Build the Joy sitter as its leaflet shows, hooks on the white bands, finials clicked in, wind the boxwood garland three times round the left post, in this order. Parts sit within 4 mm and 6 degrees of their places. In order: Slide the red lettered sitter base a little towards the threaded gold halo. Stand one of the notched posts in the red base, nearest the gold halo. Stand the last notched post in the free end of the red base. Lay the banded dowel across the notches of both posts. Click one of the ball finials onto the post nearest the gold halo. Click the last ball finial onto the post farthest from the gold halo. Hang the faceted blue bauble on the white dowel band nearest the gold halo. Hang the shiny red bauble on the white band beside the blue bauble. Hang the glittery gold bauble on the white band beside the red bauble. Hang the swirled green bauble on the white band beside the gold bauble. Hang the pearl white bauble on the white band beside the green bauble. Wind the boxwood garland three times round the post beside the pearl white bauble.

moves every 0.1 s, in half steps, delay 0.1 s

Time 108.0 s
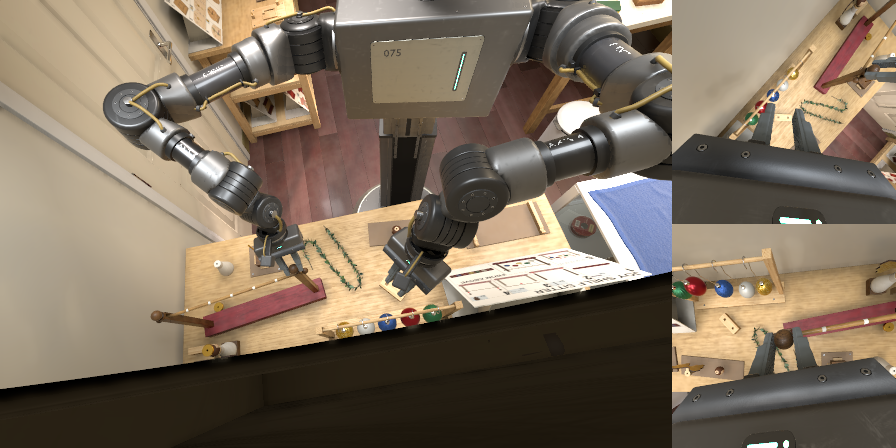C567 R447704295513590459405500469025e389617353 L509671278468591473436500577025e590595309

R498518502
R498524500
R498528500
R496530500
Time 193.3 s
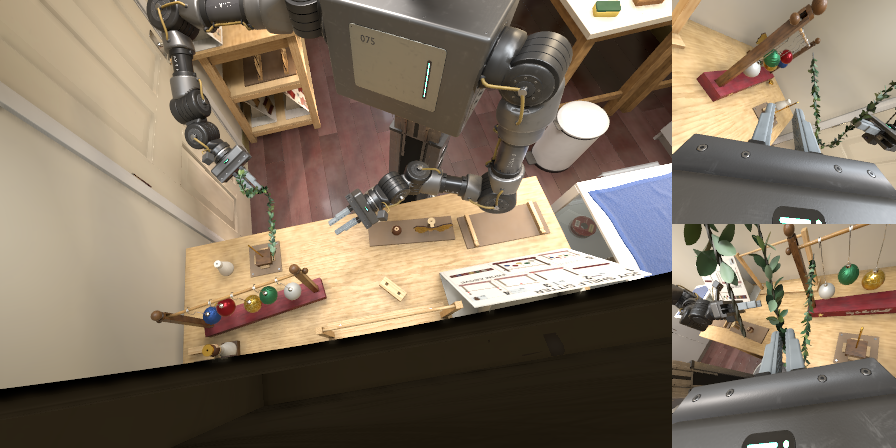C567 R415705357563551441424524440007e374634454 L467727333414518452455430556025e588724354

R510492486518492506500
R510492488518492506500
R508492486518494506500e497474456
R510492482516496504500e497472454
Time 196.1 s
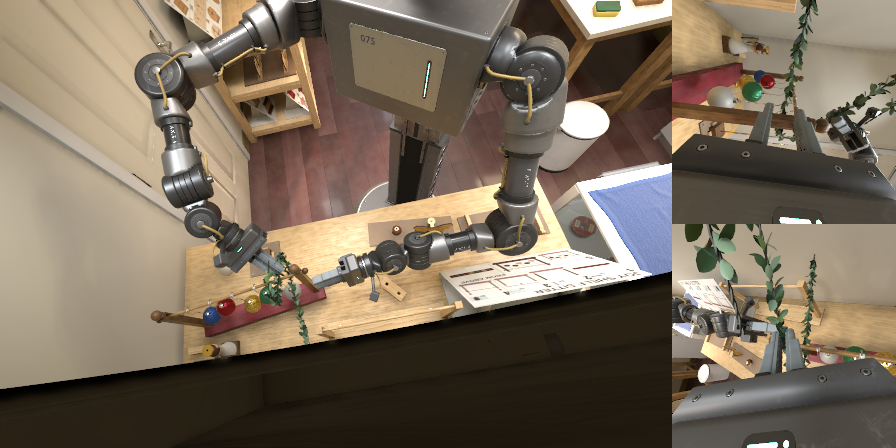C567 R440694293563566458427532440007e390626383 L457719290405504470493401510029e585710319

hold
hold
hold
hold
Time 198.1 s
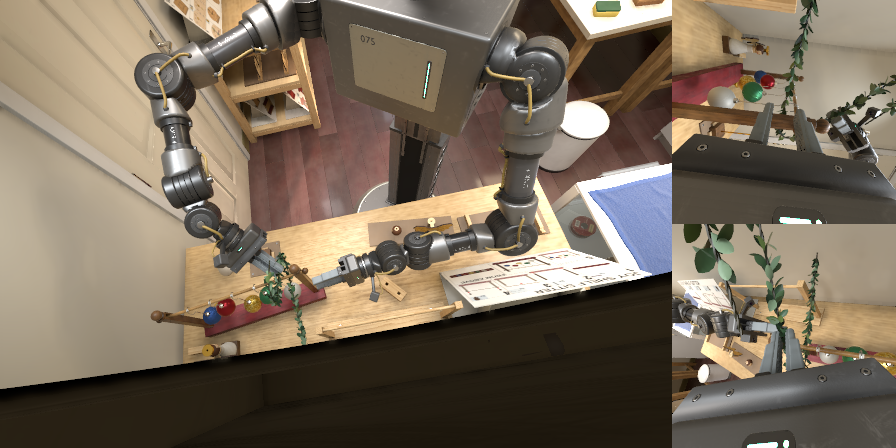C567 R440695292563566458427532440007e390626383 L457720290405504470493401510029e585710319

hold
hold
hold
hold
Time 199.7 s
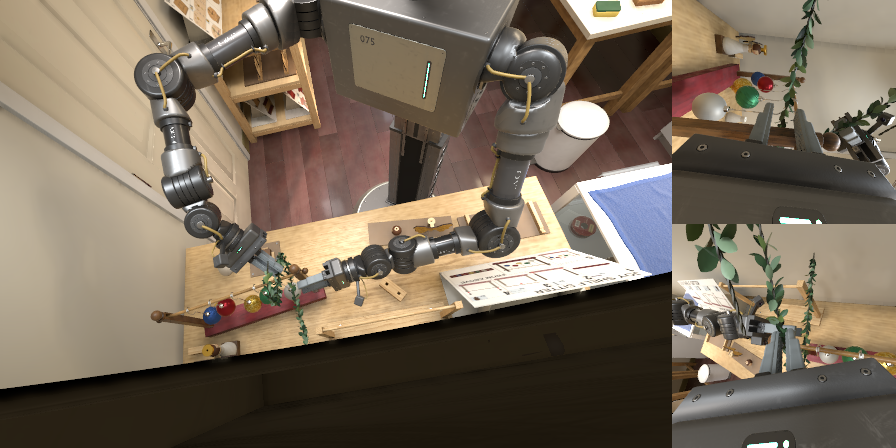C567 R440695292563566458427532440007e390626383 L445719287405504470493401512029e574709318

L460498491
L474498493498500500500
hold
hold
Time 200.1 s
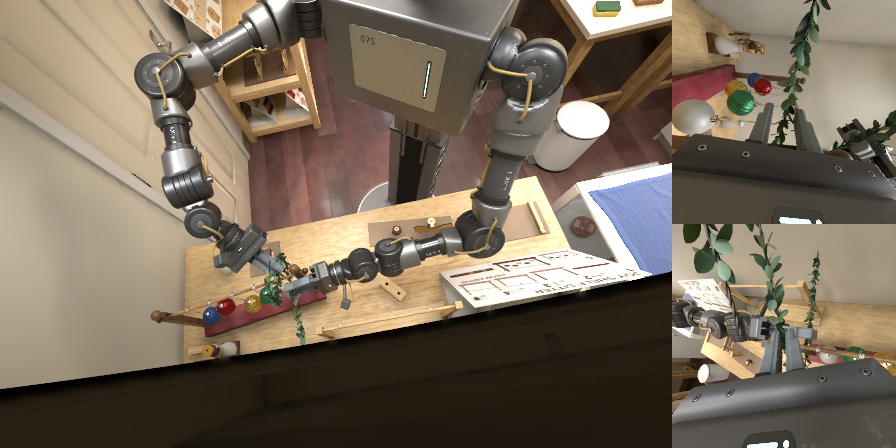C567 R440695292563566458427532440007e390626383 L437719285405503470493401513029e565708318

hold
hold
hold
hold
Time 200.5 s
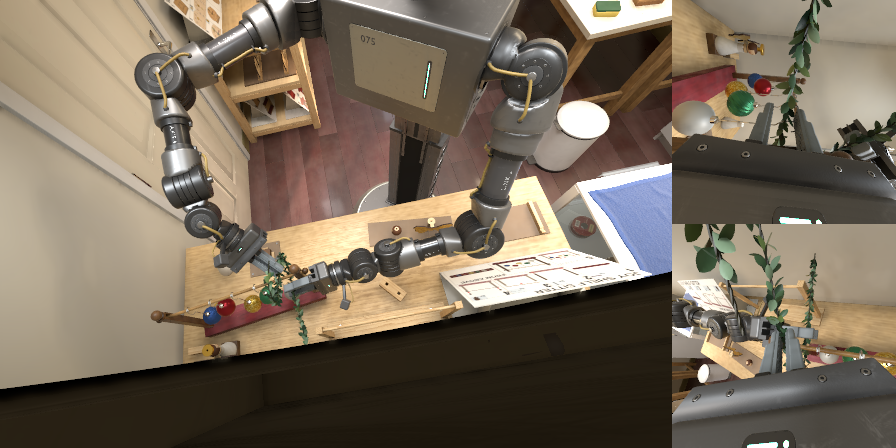C567 R440694292563566458427532440007e390626383 L437719285405503470493401513029e565708318

hold
hold
L500500500500500500496
hold
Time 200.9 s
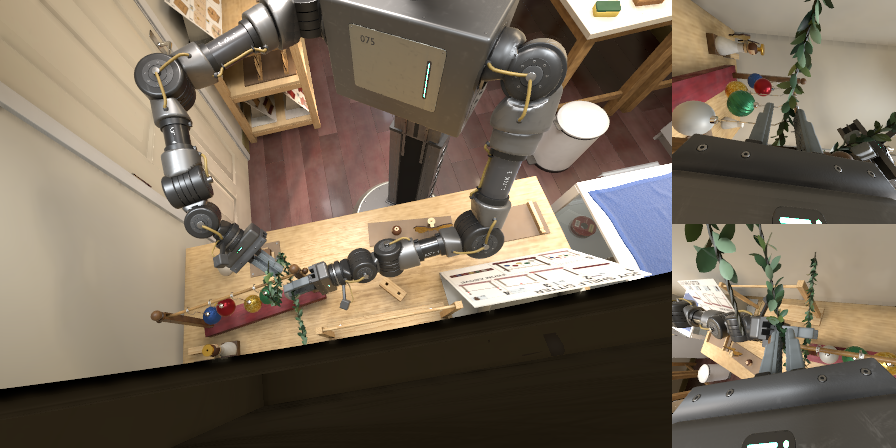C567 R440695292563566458427532440007e390626383 L437719285405503470492401513029e565708318

L500500500500500500496
hold
L500498500500500500496
hold
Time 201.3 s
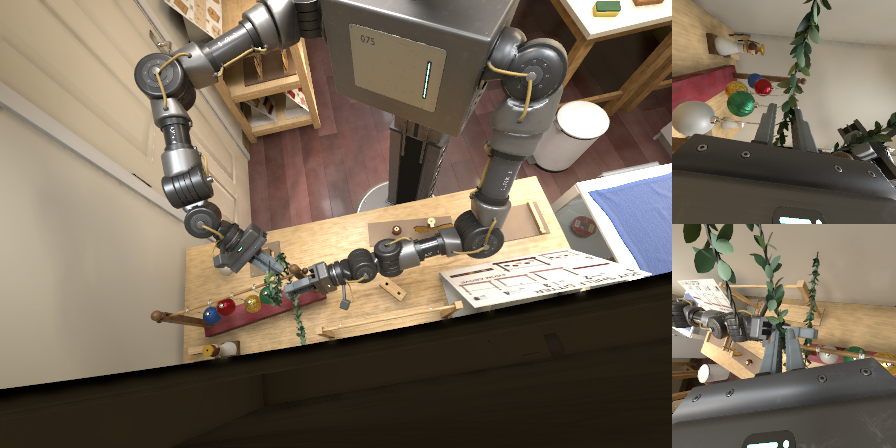C567 R440695292563566458427532440007e390626383 L437719285405503470492401513021e565708318

L500498500500500500496
hold
L500500500500500500496
hold
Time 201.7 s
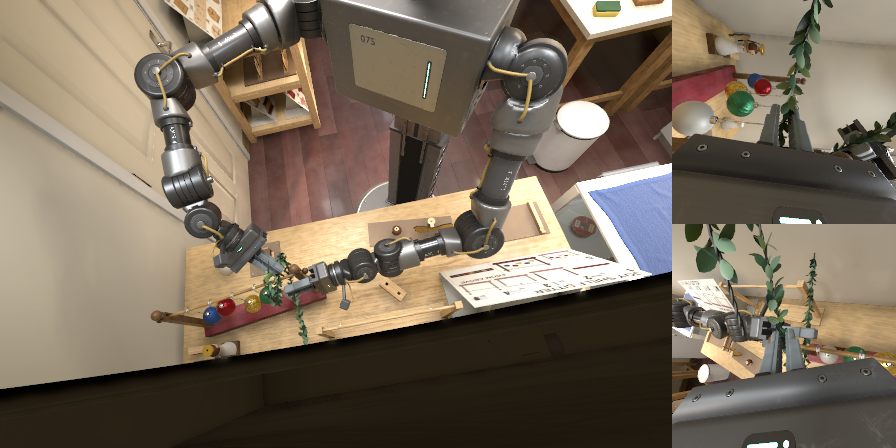C567 R440695292563566458427532440007e390626383 L437719285405503470492401513013e565708318

L500500502500500500497
hold
hold
hold
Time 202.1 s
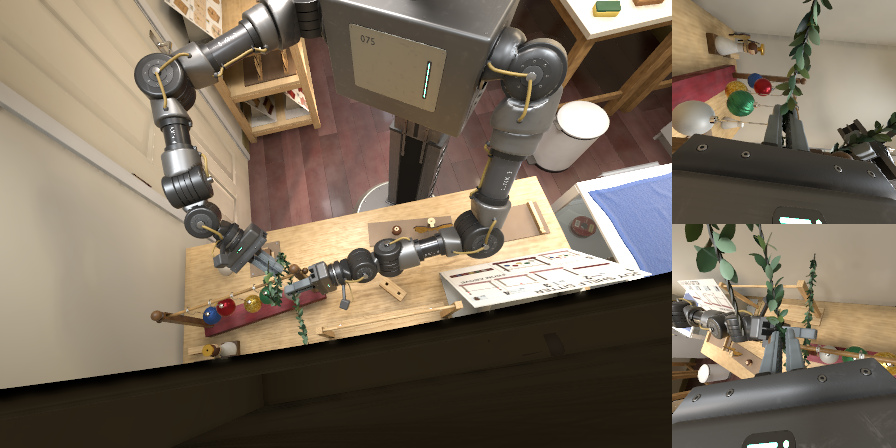C567 R440695292563566458427532440007e390626383 L437719285405503470492401513007e565708318

hold
hold
R492498514488504496500 L508498500498496500500
R481496532476510491500 L516496500496494498500
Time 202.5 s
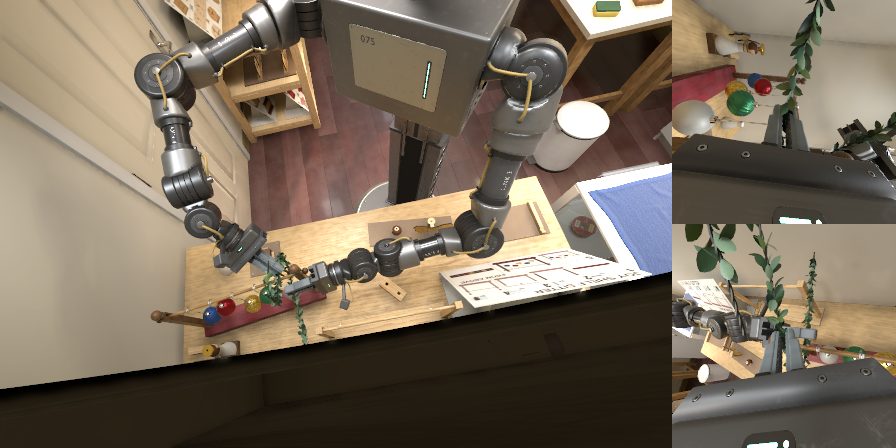C567 R440695292563566458427532440007e390626383 L437719285405503470492401513007e565708318

R471496549468512489500 L522496503496492498500
R471494559464510489500 L522494505494490498500
R474504565466504489500 L526496505494486498500
R480516568468498489500 L530496501492484498500
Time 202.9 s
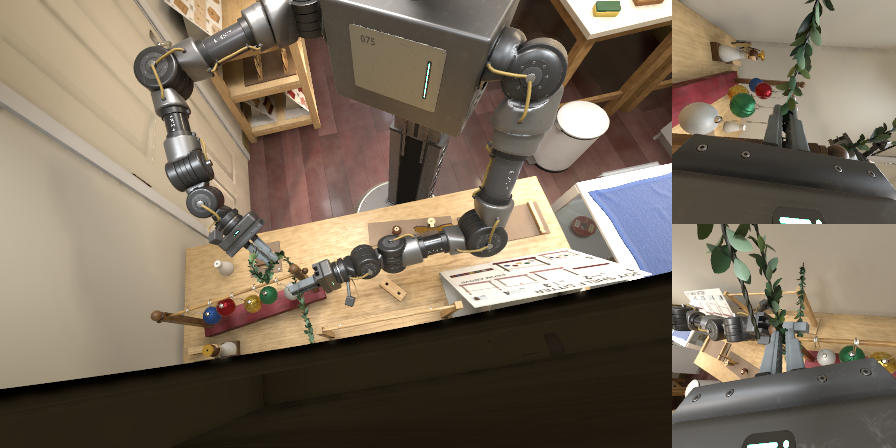C567 R435694301563552443424524439007e380633400 L441718285406504465490402516007e568710319

R486530564472492489500 L534498499494480498500
R491542558474486491500 L538498501494476498500
R497544532476482491500 L546498511496470498500e511526546
R504542502476478489500 L556496519498466498500
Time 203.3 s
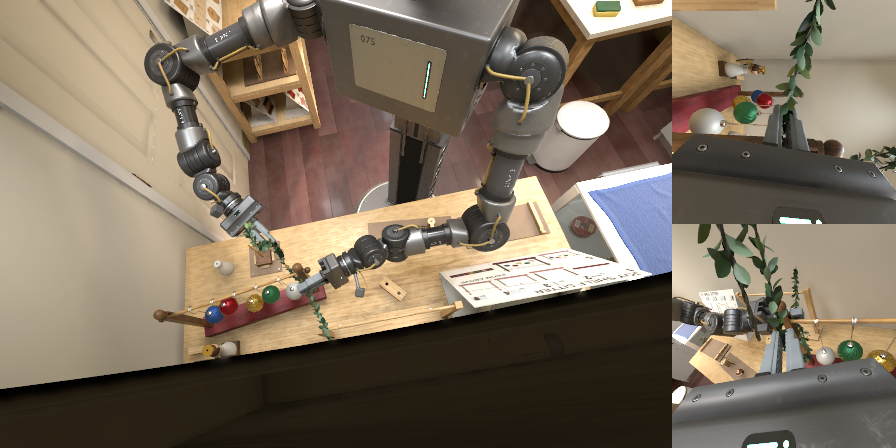C567 R432699314569536436429516432007e376644415 L447718285412504453486403518007e571713324

R511538472478472489500 L563498528498464500500
R517534454478468489500 L567500536500468502500
R521524446480468490500 L559502545506478510500
R523520449482470488500 L547504553514488518500
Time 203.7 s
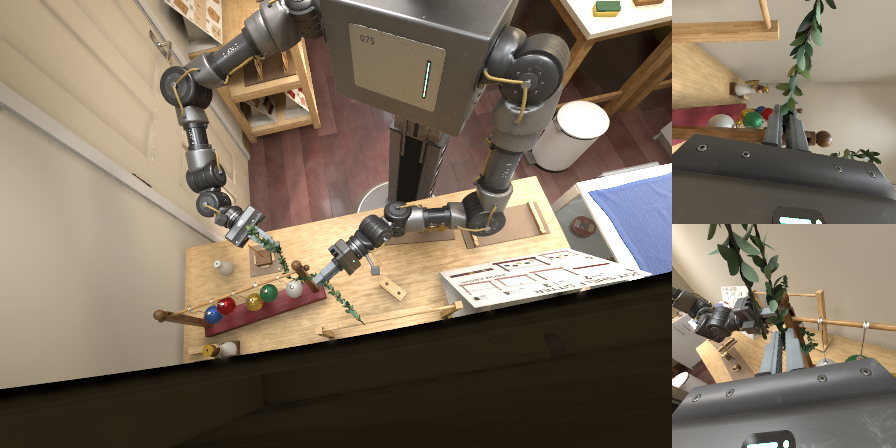C567 R433707310581521446443509418007e381655406 L459717291425504434481403516007e574719338

R519512458486476490500 L533506553519496526500
R515510468490482492500 L521506547521498529500
R508504482494490494500 L507504536525500531500
L497504528525500529500
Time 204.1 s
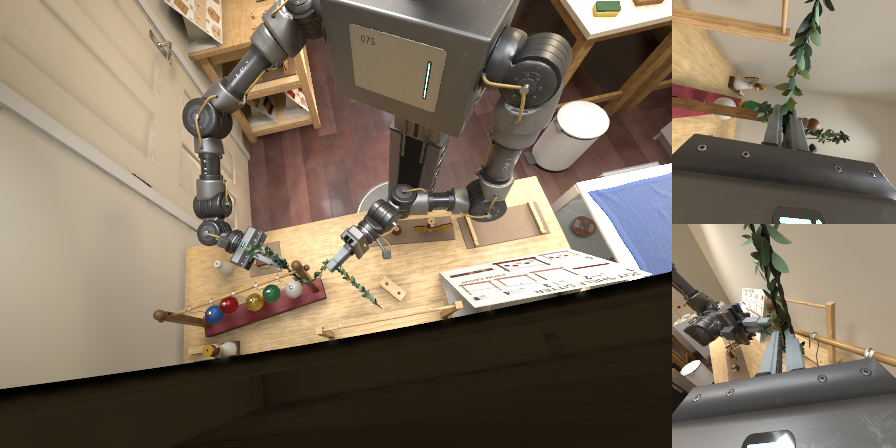C567 R437710302591510460460503409007e393666391 L467719301428501430496400503007e579723349

L494504520527504529500
L492506518527506529500
L494502512527506527500
L494502510527506527500e504500498
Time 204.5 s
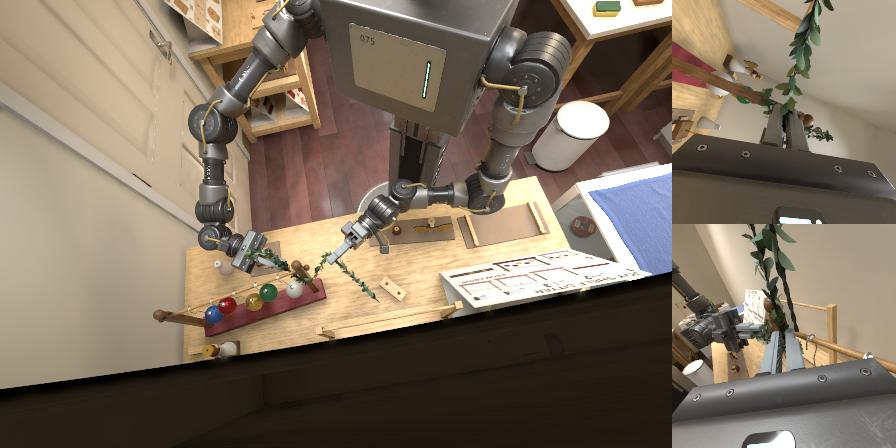C567 R437710301592508461461503408007e395668389 L466720305427499432516403484007e579724354

L494504510529508527500e508500494
L494504510529510525500e510500496
L494502512529510525500e510500500
L494502512527510525500
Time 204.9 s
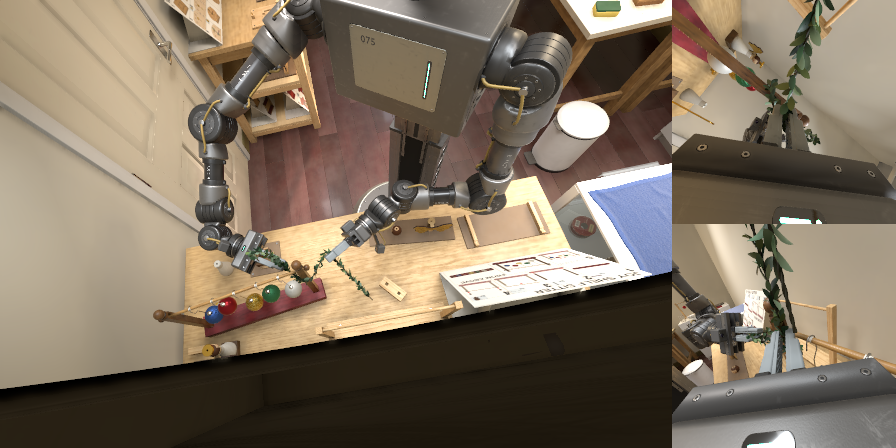C567 R437710301592508461461503408007e395668389 L465720307423499436532412464007e580724354

L492502514529512525500
L492502512529512523500
L490502514529512523500
R500500500 L488502514529512523500
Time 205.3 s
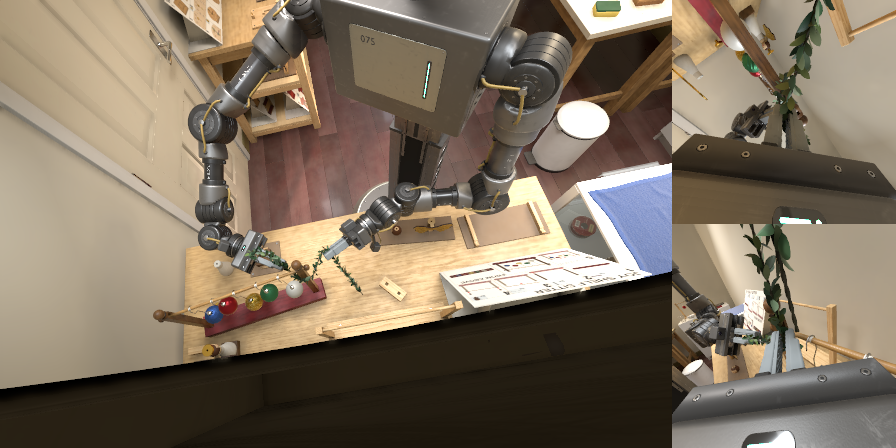C567 R437710301592508461461503408007e395668389 L463721310419498441542428444007e582724354

L488500514530514521500
L486500512530514521500
L484500512530514519500
L482502512530516519500
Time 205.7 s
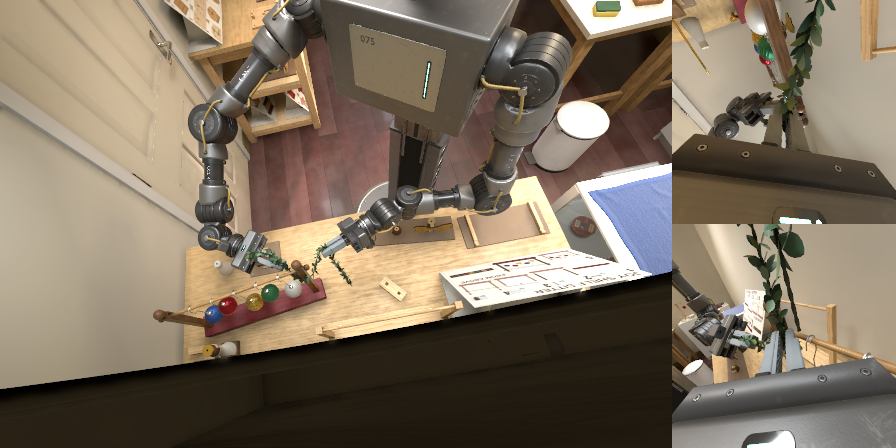C567 R437710301592508461461503408007e395668389 L460721312414497448545448427007e583724353

L478500513530518519500
L470500513528520519500
L450500511521522523500
L434500506513522526500
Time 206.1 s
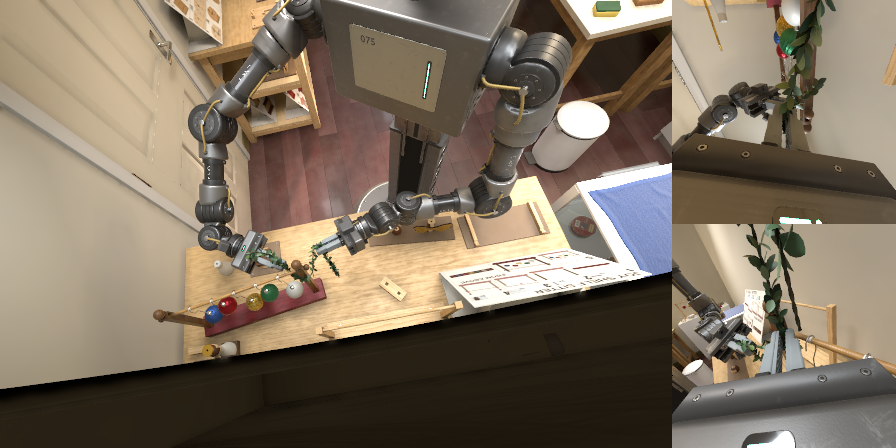C567 R437710301592508461461503408007e395668389 L456721315409495458541471414007e581723350

L430500502505520524500
L438498499500514520500
L462498499498508514500
L486498502
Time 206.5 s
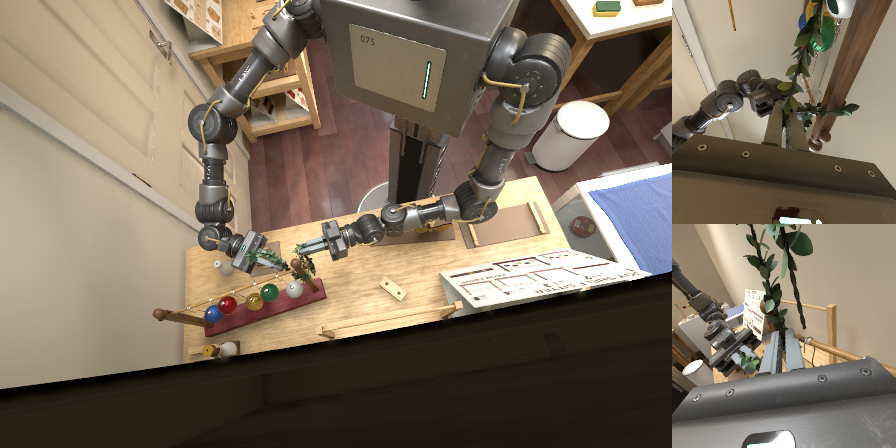C567 R437710301592508461461503408007e395668389 L442721315406482470533482407007e570722346

hold
hold
L500500500
hold
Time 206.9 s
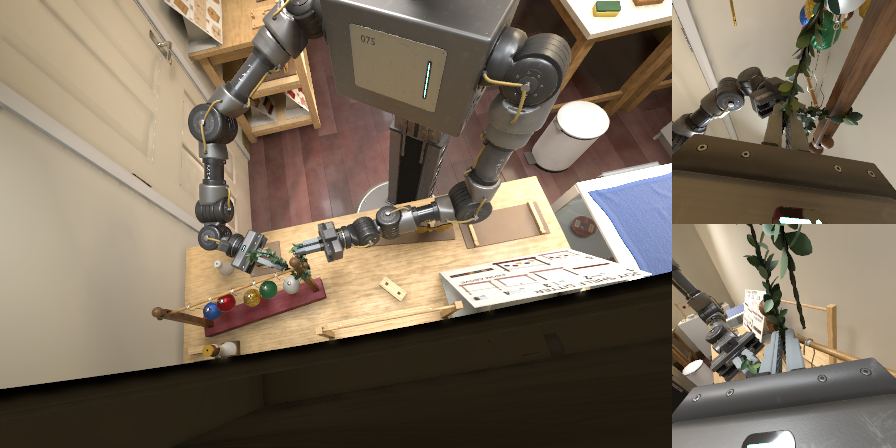C567 R437710301592508461461503408007e395668389 L441721315407479471533483407007e567722346

hold
hold
hold
hold
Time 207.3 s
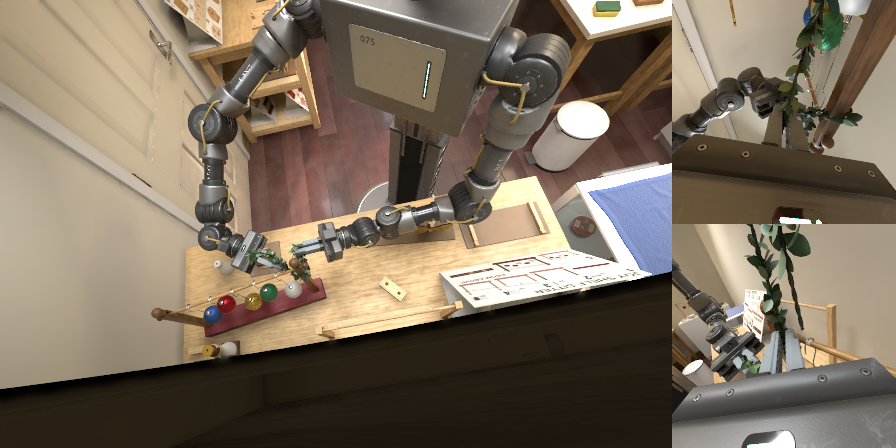C567 R437710301592508461461503408007e395668389 L441721315407479471533482407007e567722346

hold
hold
hold
hold
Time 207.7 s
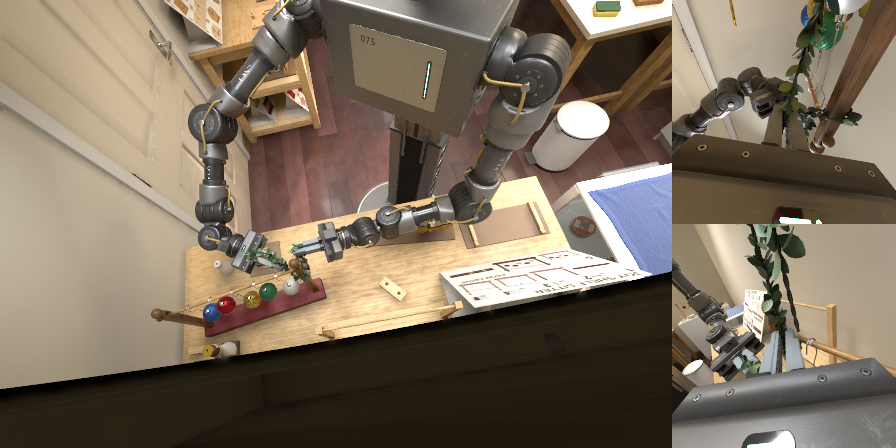C567 R437710301592508461461503408007e395668389 L441721315407479471533482407007e567722346

hold
hold
hold
hold
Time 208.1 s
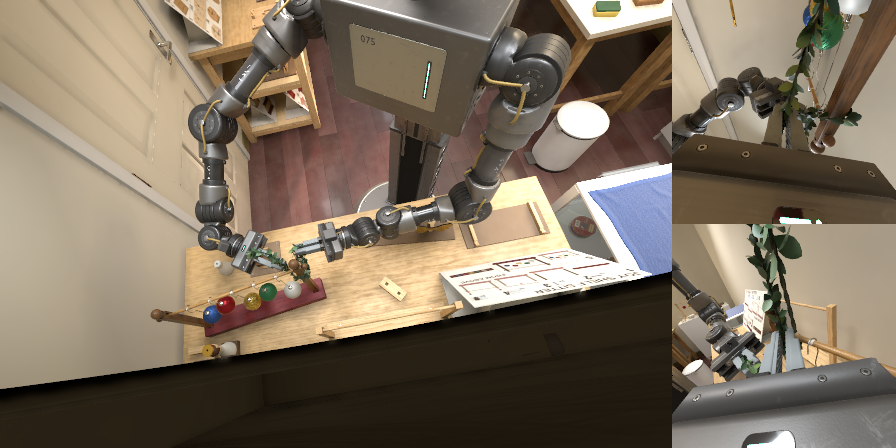C567 R437710301592508461461503408007e395668389 L441721315407479471533482407007e567722346

hold
hold
hold
hold
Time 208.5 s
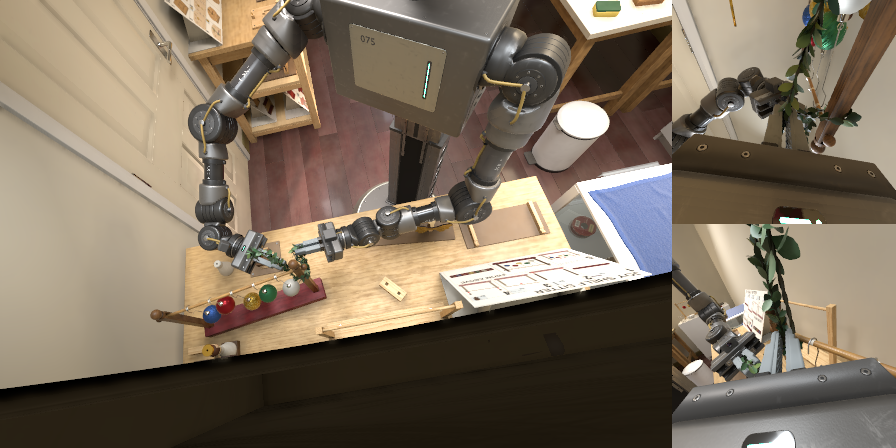C567 R437710301592508461461503408007e395668389 L441721315407479471533482407007e567722346

hold
L490500484488496502500
L483502470474494503500
L477504465468494491500
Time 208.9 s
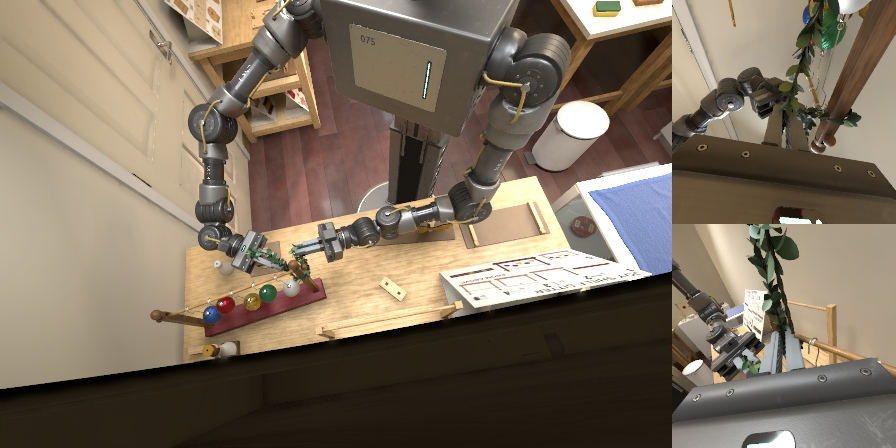C567 R437710301592508461461503408007e395668389 L440721314407478471533480408007e566721346

L481508474473496477500
L484506482475496471500
L490506488473496471500
L492506490469496473500
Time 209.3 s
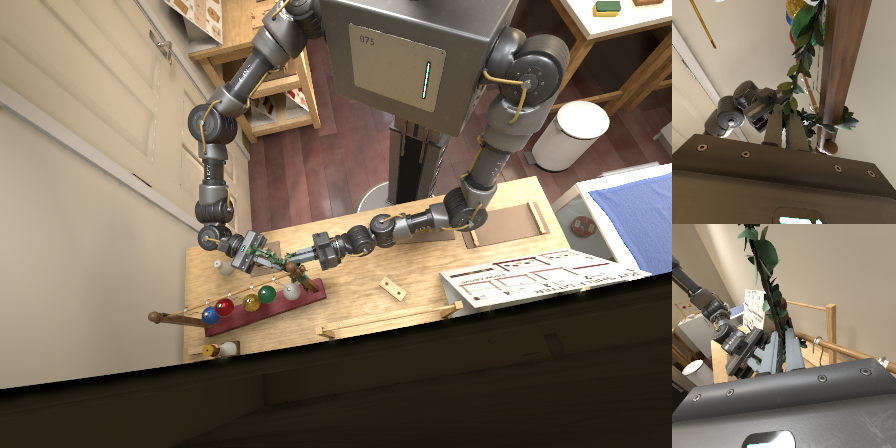C567 R437710301592508461461503408007e395668389 L436722308406483472533459415007e563719339

L492506488467498475500
L492508488465498477500
L492506490464498479500e497484468
L496506492464498483500e497486472
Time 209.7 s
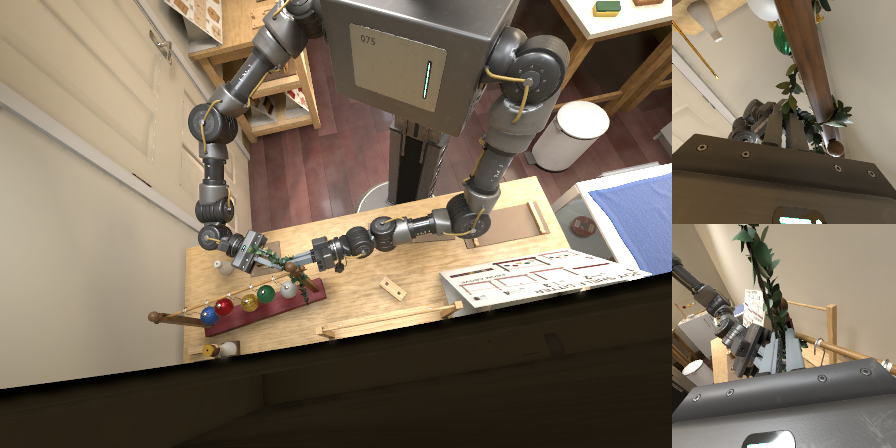C567 R437710301592508461461503408007e395668389 L435724306404493472526435428007e563716333

L498506492464498485500
L498506494462500485500
L498504496462500485500
L498504496462498485500
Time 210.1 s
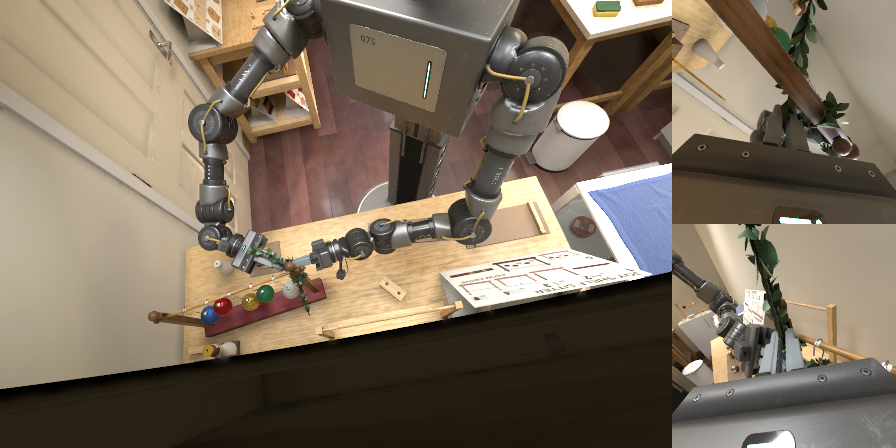C567 R437710301592508461461503408007e395668389 L434725305404497472518417448007e563714328

L498504498462498487500
L498504498460500487500
L498504500460500487500
L498504498462500487500
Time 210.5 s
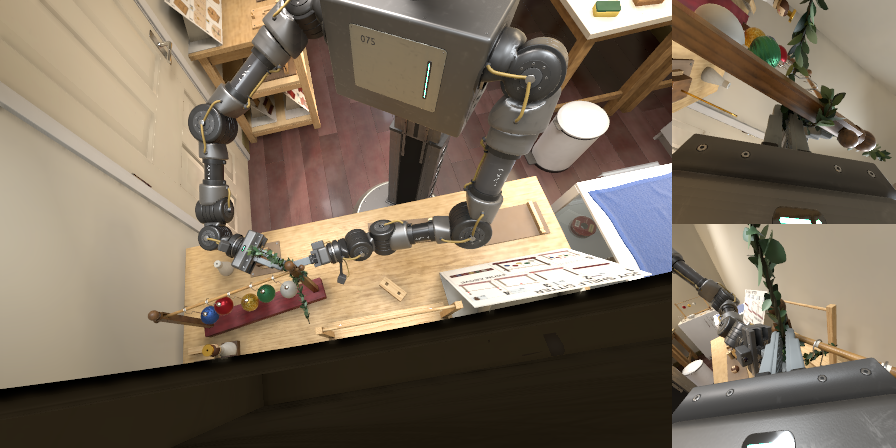C567 R437710301592508461461503408007e395668389 L434726304404498472509403476007e562712324

L498504500462500487500
L498502500460500487500
L498502500460500487500
L498504500462500487500
